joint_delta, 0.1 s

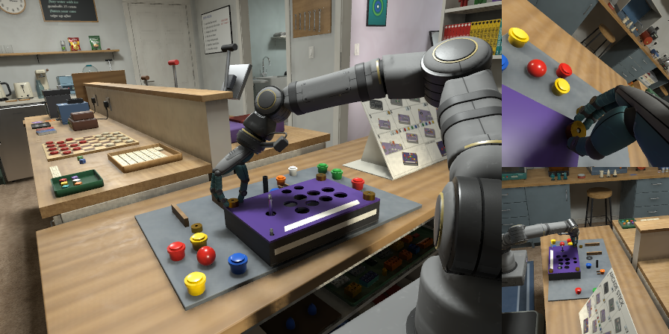R joints 57 55 82 99 -30 50 -47, 504 104 81, -1 -2 -100, 34 94 -2, 18, tips 12 23 105, 21 53 106, 6 54 105. Torso joints 447. Base. Camera -64 377 358, 83 -47 -31, -51 -86 -6

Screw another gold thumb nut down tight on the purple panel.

R540286448643529267819485t502508498i499495498m500497498 B500500500
